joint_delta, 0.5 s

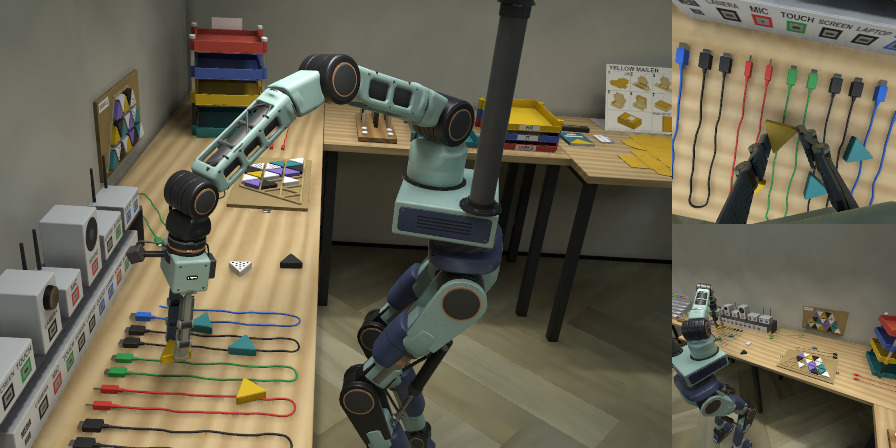R joints -51 65 12 56 -16 54 25, 420 567 81, 9 7 -99, 63 -78 1, 46. Torso joints 361. Base. Camera -25 1461 788, 17 -89 -43, -97 -22 7

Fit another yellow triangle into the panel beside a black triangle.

R599350493795500360532495 B500500500
